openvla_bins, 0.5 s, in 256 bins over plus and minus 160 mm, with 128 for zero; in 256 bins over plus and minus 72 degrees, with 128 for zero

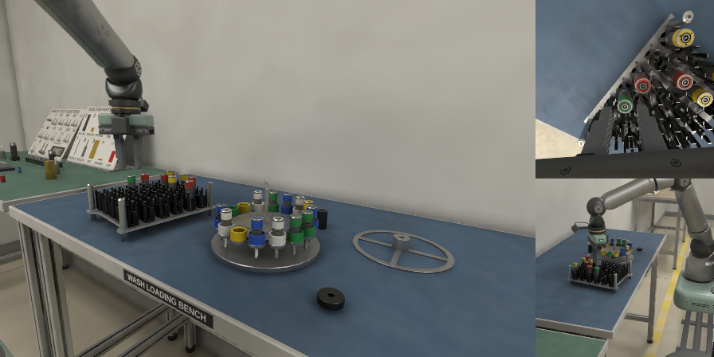R -338 -35 684, -3 98 21, 100 1 7, 27. Camera 243, 3 -98 -21

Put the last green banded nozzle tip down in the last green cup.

127 150 133 128 128 128 62
